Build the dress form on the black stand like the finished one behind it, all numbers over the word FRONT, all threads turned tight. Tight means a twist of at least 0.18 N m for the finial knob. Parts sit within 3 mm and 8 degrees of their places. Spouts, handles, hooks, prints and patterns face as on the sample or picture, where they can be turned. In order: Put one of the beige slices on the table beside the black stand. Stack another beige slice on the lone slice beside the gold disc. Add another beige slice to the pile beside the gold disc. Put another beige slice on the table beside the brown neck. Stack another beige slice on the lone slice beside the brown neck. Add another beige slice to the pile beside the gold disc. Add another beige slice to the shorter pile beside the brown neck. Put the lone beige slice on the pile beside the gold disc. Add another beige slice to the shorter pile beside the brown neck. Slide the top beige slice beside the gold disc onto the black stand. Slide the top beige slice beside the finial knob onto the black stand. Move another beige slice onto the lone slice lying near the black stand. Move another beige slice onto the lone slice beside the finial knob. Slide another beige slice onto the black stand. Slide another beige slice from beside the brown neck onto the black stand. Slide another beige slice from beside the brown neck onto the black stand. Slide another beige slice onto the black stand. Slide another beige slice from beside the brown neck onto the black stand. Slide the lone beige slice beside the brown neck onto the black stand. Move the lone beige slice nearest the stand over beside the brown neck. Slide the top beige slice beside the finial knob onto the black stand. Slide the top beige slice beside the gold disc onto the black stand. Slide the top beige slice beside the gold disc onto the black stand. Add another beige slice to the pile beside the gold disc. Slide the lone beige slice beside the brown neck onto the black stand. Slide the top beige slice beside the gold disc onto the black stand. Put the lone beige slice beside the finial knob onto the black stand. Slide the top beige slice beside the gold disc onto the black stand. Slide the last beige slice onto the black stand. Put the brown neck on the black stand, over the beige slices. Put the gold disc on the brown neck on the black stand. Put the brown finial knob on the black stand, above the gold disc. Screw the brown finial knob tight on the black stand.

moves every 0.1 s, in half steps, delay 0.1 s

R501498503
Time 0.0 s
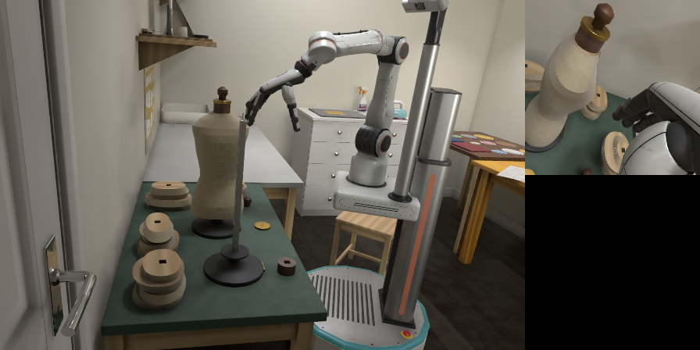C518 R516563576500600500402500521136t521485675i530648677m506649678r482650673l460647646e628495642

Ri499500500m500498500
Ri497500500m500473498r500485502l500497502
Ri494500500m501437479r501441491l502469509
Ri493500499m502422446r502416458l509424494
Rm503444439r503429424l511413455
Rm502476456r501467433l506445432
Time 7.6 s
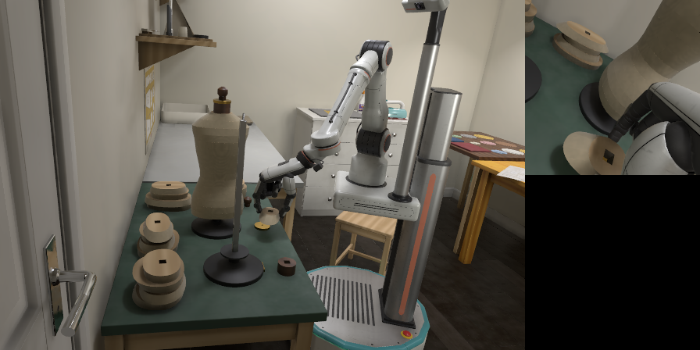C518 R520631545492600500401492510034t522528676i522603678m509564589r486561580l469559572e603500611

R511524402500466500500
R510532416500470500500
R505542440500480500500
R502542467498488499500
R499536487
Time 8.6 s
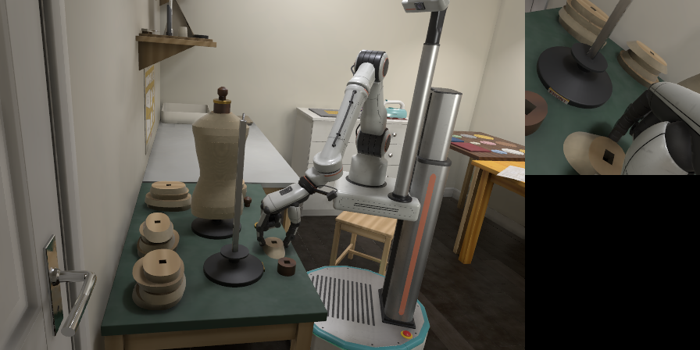C518 R523645523493600499402493484034t522528676i522603678m509564589r486561580l469559572e597509595

hold
hold
R499498502
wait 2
R501498503t505539489i504462488
Rt502520496i501481496
R501498503497500501500t499500500i501500500
R501498503496500500500t499499500i502501500
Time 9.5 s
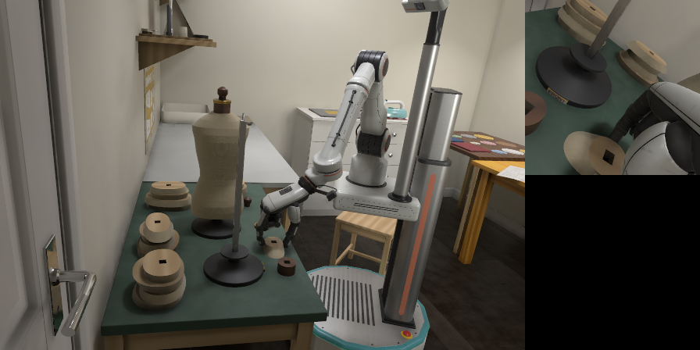C518 R522645523493600499402493484034t523528677i521603678m509564589r486561580l469559572e596509596

R499498502496500499500t499499500i501501500
R499496502496500499500t500498500i500501500
R499492502t500497500i500503500
R501478503t500491500i500509500m500499506r500500504l501497503
R503462503500498500500t500488500i500514500m500499508r500499506l501497508
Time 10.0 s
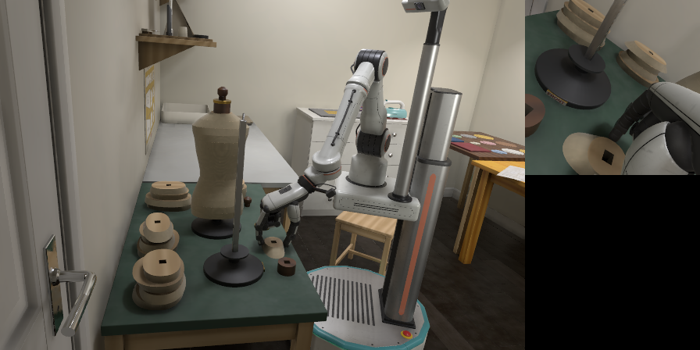C518 R522645523494600496402493484038t522525677i522606678m509564589r486561580l469559572e597509597

R508444512502496501500t499486500i499517500m500500508r500495507
R512434524506494502500t499487500i499515500m500500509r500497507l500499504
R521440540511490500500i500508500m500499508r500500505l500500502
R527452548515488499500i500503500r500501505l500500502
R524466545515490499500r500500503l501500502
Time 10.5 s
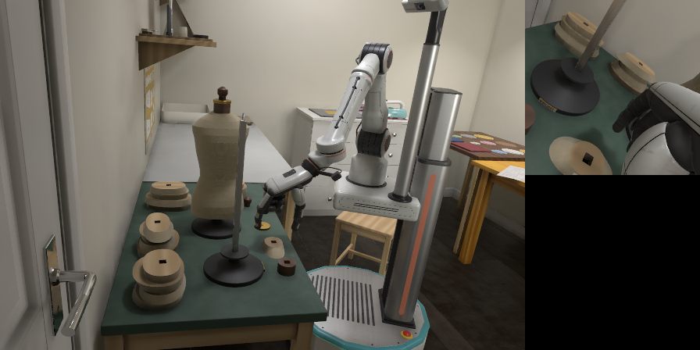C518 R524632526492600498402492481066t521508677i521627678m509563601r486557589l469556580e603502607

R516476532511492498500m500500501r500499502l501500502
R509488516507496498500r500499502l501500503
hold
R501500503
hold
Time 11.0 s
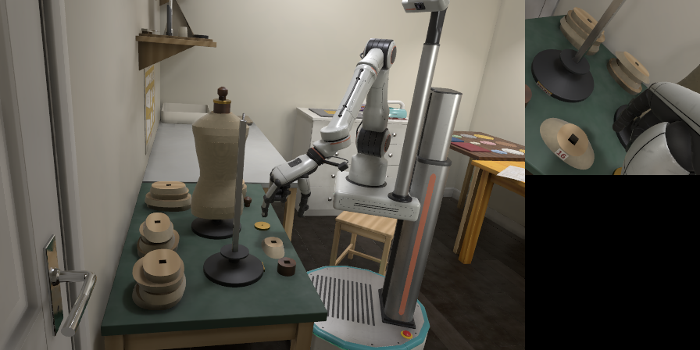C518 R529626535493599507404495473069t521505677i521628678m509562605r486557594l470555584e607499613

hold
B499505500
B496515500
B494527500
B491537500
